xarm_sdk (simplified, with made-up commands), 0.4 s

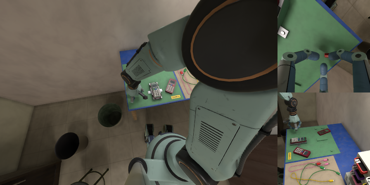R 275 254 24, 0 -1 -100, -37 93 -1, 24, tips 0 -20 133, 18 11 133, -17 10 133. Base. Camera 35 213 619, 41 2 -91, 5 -100 0
arm.set_servo_cartesian([275.2, 254.2, 23.9, -179.6, 0.0, -158.5])
arm.set_gripper_position(145)
arm.move_thumb(0.0, -19.9, 132.9)
arm.move_index(17.9, 10.5, 133.0)
arm.move_middle(-17.1, 9.9, 132.9)
base.move(0.0, 0.0, 0.0)

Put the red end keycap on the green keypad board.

arm.set_servo_cartesian([271.5, 262.3, 17.0, -180.0, 0.2, -159.8])
arm.set_gripper_position(144)
arm.move_thumb(0.0, -20.6, 132.8)
arm.move_index(18.2, 10.7, 133.4)
arm.move_middle(-17.0, 9.8, 133.0)
base.move(-0.1, 0.0, 0.0)
